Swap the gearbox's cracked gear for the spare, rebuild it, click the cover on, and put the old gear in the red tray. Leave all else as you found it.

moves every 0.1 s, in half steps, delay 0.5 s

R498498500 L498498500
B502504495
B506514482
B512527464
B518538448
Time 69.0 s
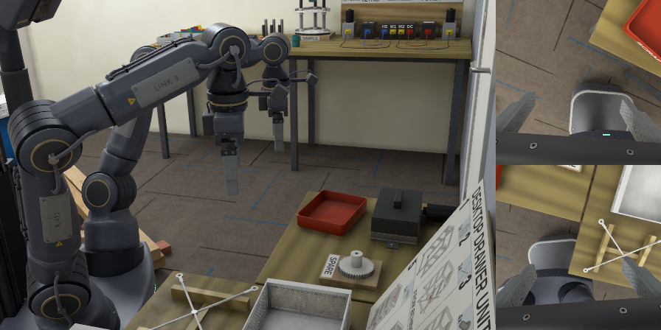C523 R490599467500600500501500400110e421566440 L513619568500600500501500400110e437570582

B522546438
B524550433
B523549434
B521544441
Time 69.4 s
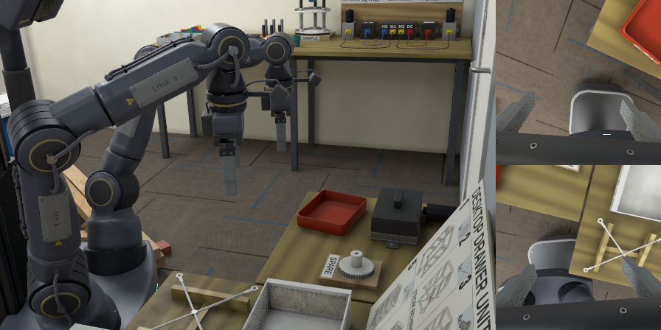C523 R490598466500600500498500400110e421566441 L517619567500600500497500400110e439570583

B518537450
B512524467
B506512483
B506507496
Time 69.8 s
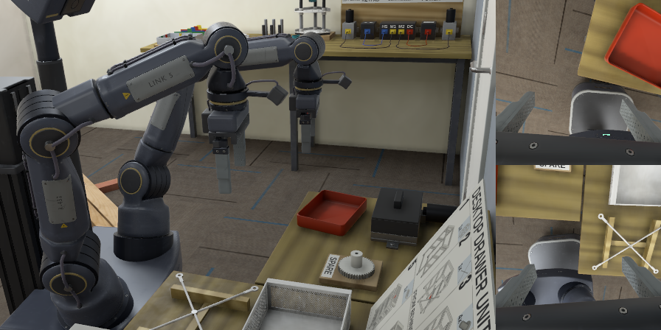C523 R490598469500600500480500402110e417566455 L534619563500600500479500402110e460570592

B515513501
B528523501
B538532500
B543536501
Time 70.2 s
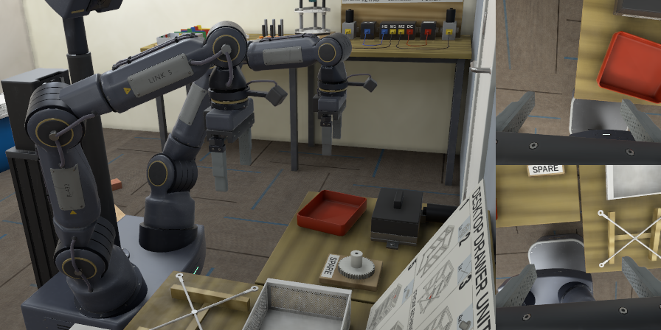C523 R490598470500600500467500405110e416566467 L546619557500600500467500406110e478570596

B544538501
B541535500
B532527500
B522519500
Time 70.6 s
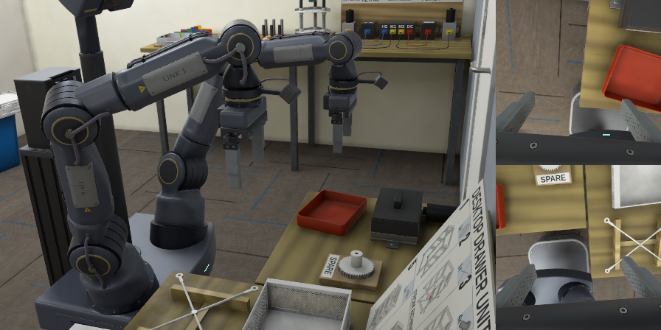C523 R499598473500600500467500405110e424566470 L555619560500600500467500406110e486570599

B511509500
hold
hold
hold
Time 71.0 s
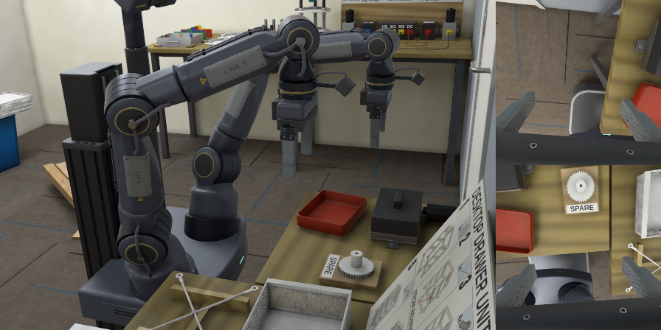C523 R522599482499600500467500405110e446566478 L578619569500600500467500406110e508570607

hold
hold
hold
hold
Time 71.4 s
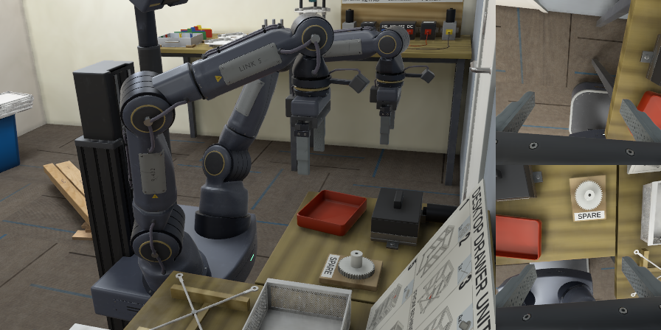C523 R526598483500600500467500405110e452566481 L582619571500600500467500406110e515570610

R501504496500492500497 L496500491500506500500
R506510491500482500488 L495500480500516500491
R513520483500466500500 L489502460500532500500
R516528477500452500478 L487504443500544500484
R519532472500446500500 L484506430500552500500
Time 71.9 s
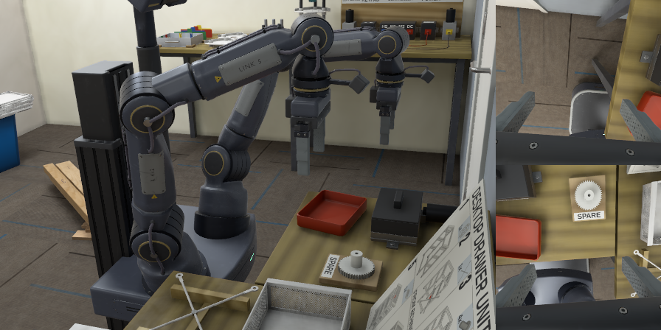C523 R526598483500600500467500405110e452566481 L582619571500600500467500406110e515570610

R522534470500444500491 L484508424500558500479
R522534470500442498500 L482506423500560500500
R521534472500442498490 L482506423500560500493
R521534472500442500500 L482506421498560500500
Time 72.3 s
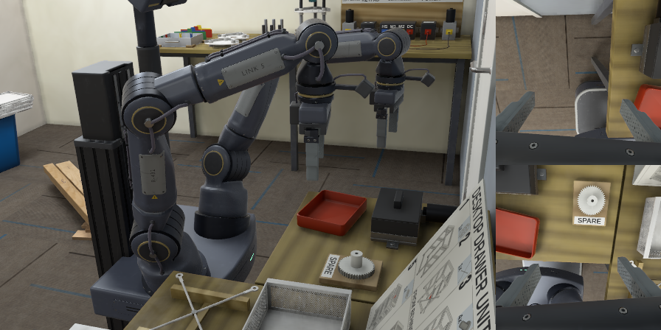C523 R528601481500600500484500401091e453566480 L581619565500600500453500412110e516571608

R521532472498444500491 L484508424498558500492
R521532472498444500500 L482508423500560500500
R521534472500444500490 L482506423500560500492
R521532472500444498500 L483506426498558500500
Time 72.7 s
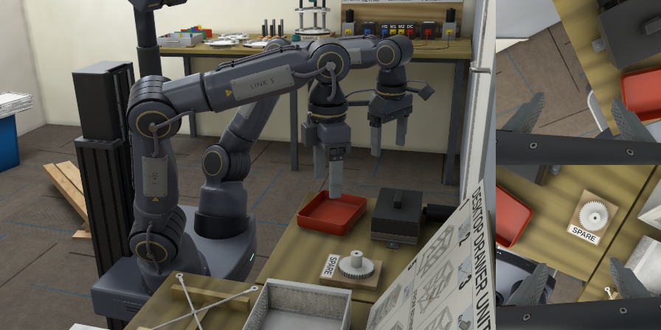C523 R532608475500600500519500402079e456567479 L578621552500600501425500434086e519573602

R521532472500444498491 L483506426498558500494
R521532472500444500500 L483506428500556500500
R521530474500446500497 L485506436500550498500
R515522481498460500500 L488504456498536500500
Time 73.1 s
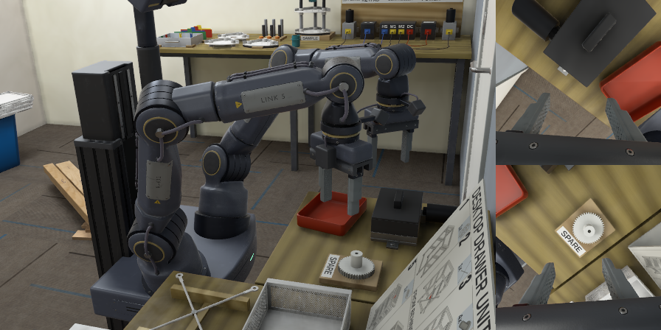C523 R538616469499600500561500421053e460569476 L574623533500600501402500478064e524576593

R507514489499474498500 L492500473498522500500
R503504497 L497500489500510500500
R500500500500496500500 L497500495500504500497
hold
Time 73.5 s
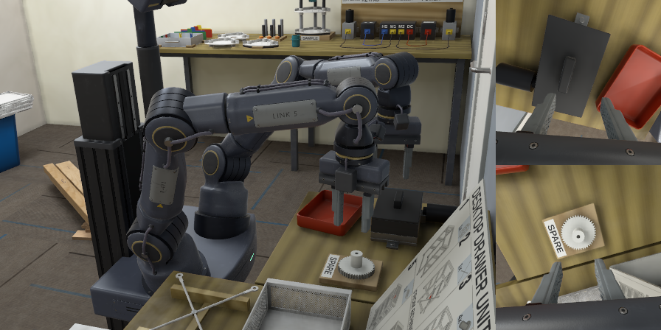C523 R543623462499600501588501452038e465572473 L572624517500600500402500519057e527581581

hold
L499498504
hold
hold
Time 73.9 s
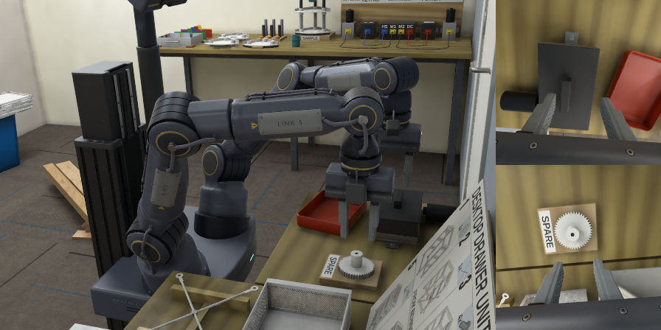C523 R545626460500600500594500467038e467573471 L570625512500600500406500533057e527584575

hold
hold
hold
R497496503 L497498503
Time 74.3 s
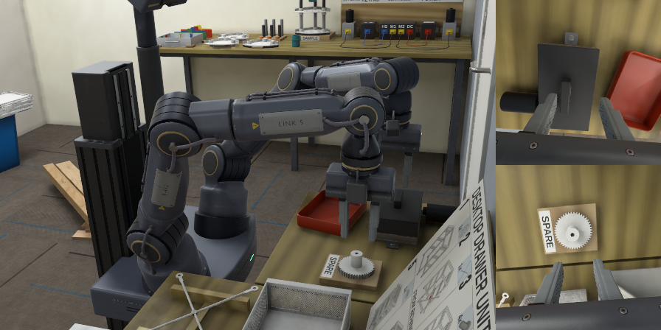C523 R545626460500600500594500467038e467573471 L570625512500600500406500533054e527584575

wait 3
L505504503500500500495
L512512503500500500481
L522524503
L526532504500500500486
L521536505
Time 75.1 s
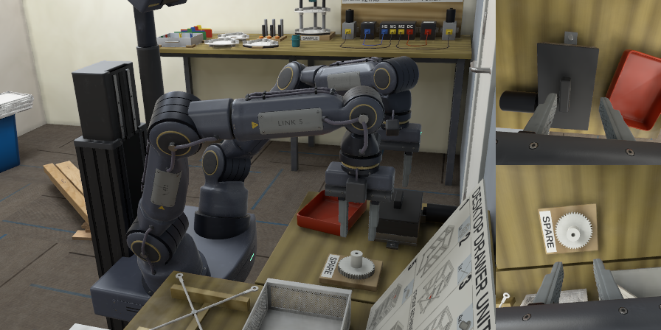C523 R544626460500600500594500467038e467573471 L570625512500600500406500533054e527584575

L509536504
L501530504
L500522502
L498510501
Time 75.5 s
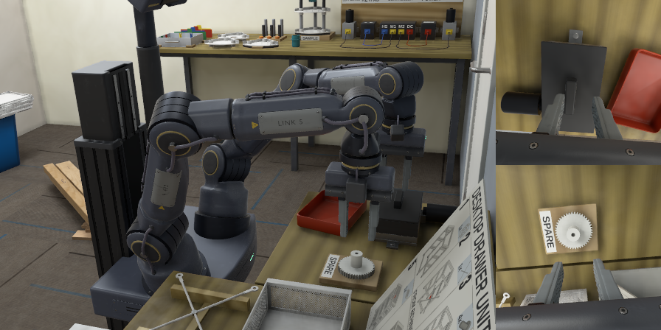C523 R544626460500600500594500467038e467573471 L574628512500600500406500533034e529585575

L498504501
hold
L500498502500500498466
hold
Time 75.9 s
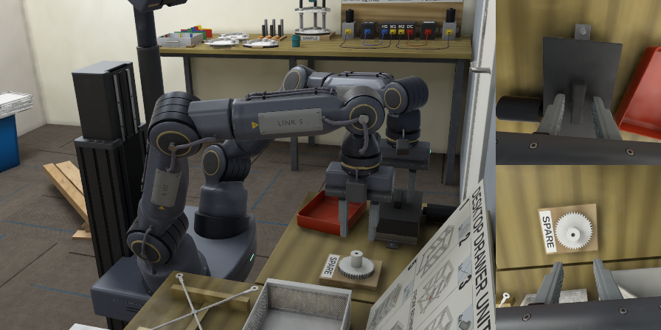C523 R544626460500600500594500467038e467573471 L576636513500600500406499533034e531587576

hold
hold
hold
hold
hold
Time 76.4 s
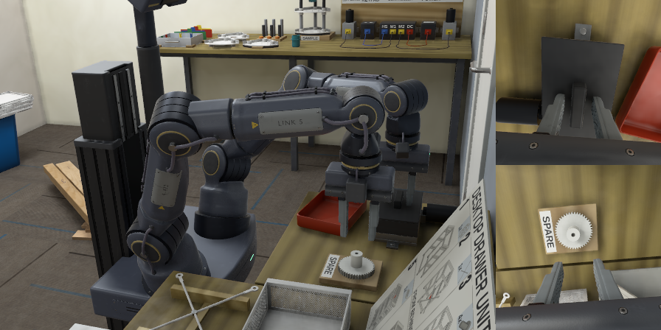C523 R544626460500600500594500467038e467573471 L576637513500600500406500533034e531586576

hold
L498492501
L498486501
L498478501
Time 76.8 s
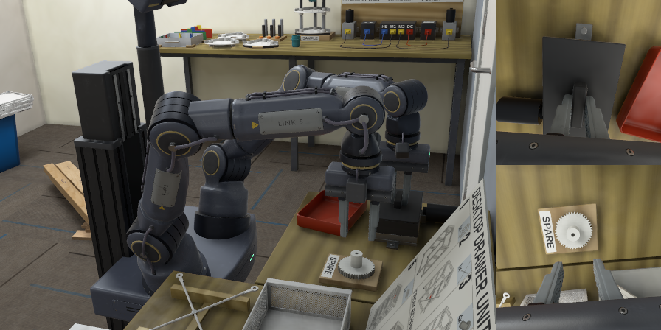C523 R544626460500600500594500467038e467573471 L576637513501600500406500533015e531586576

L498476501
L500464502
L499448504
R504500509 L502438515
R510500519 L507434531
R520502536 L517452558
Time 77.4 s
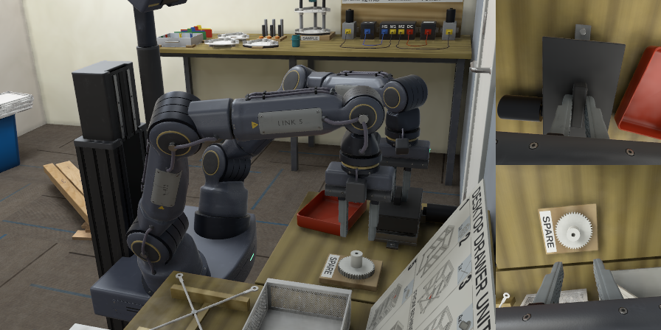C523 R544626460500600500594500467038e467573471 L576634513500600500406500533015e530586576

R528502552 L523476582
R540504572 L529492598
R547506584 L528496602
R552508589 L530498602
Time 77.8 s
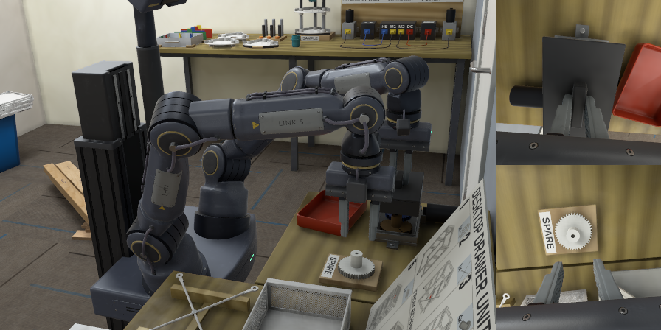C523 R545626461500600500594500467038e467573471 L576623514500600501406500533015e529587573

R552508589 L528498602
R550508589 L527498597
R551508591 L527498597500500500500
R552506589 L524498584
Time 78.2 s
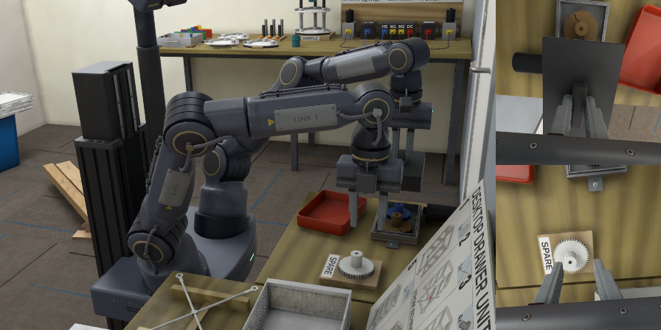C523 R551627471500600500594500467038e472574474 L581619529500600500406500533015e529582584

R551506587 L520498569
R543506575 L513498547500500500500
R534506560 L507498529
R523504541 L501498513
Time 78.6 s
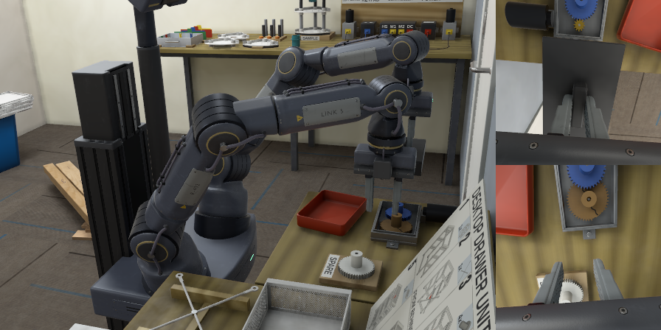C523 R563629491500600500594500467038e484577480 L588619552500600500406500533015e528579598

R514502526
hold
R500498502
hold
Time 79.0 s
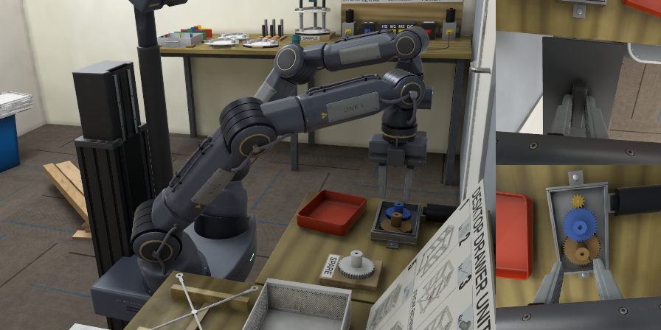C523 R573630508500600500594500467038e496582489 L592619565500600500406500533015e527578606

hold
hold
hold
L497498497
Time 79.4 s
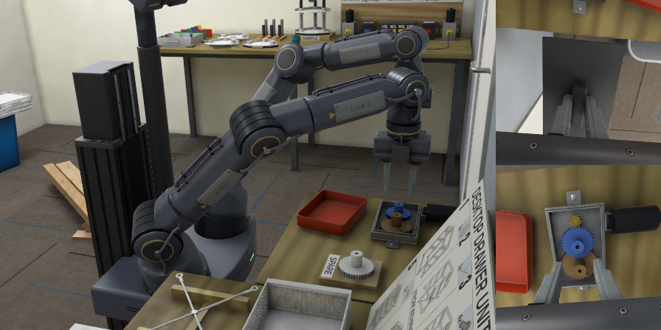C523 R576631513500600500594500467038e501585494 L592619566500600500406500533015e527578607

R499498498
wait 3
R499506504
R500516510
R504530517
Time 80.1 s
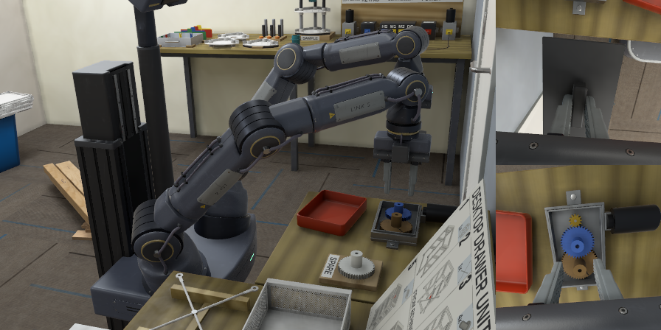C523 R576631513500600500594500467038e501585494 L592619565500600500406500533015e527578606

R505538522
R504542517
R500538508
R498532500
R498522500
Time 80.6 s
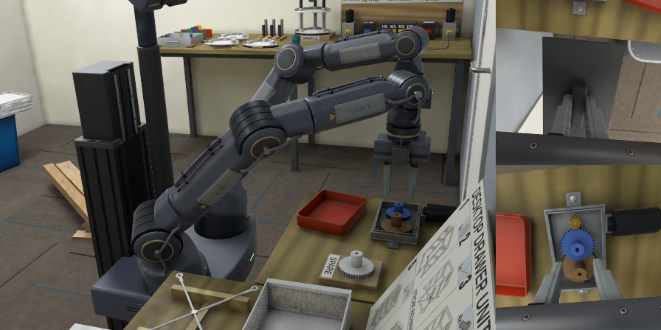C523 R576633514500600500594500467038e501585494 L592619565500600500406500533015e527578606

R498510500
hold
hold
R498498500500500498462
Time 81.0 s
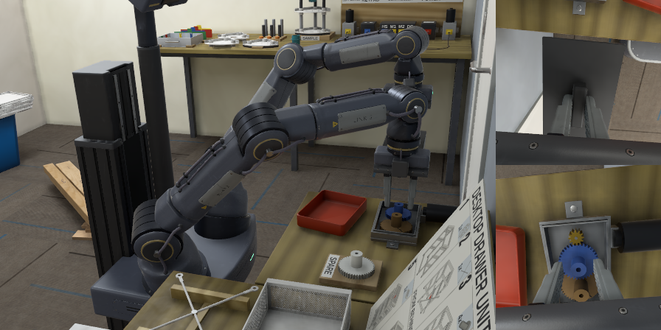C523 R577642517500600500594500467038e502586494 L592619565500600500406500533015e527578606

hold
hold
hold
hold
hold
